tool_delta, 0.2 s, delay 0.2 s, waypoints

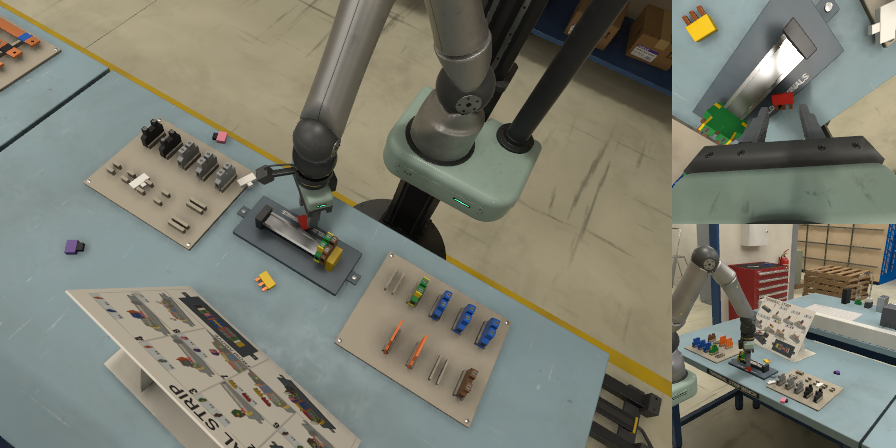R 37 789 487, 1 100 0, -33 0 94, 44. Base. Camera 840, 10 86 50, 99 -12 0

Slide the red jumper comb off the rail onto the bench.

R500500506500500500500
